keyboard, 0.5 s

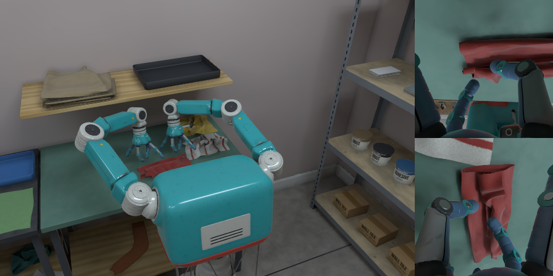R -143 994 1404, 11 96 -26, -34 -21 -92, 20, tips 0 -18 121, 93 0 112, 0 15 120, -92 0 112. L -293 991 1330, 12 96 -24, 34 19 92, 24, tips 0 20 122, 95 0 109, 0 -18 122, -95 0 109. Base. Camera 1858, 0 55 83, 100 0 0

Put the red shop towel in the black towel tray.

R> a3 f6 w5 i2 q17 j6 z8 thumb 0 -3 2 middle 0 6 3 L> a2 f6 w4 i2 q18 j5 z4 middle 0 -2 1
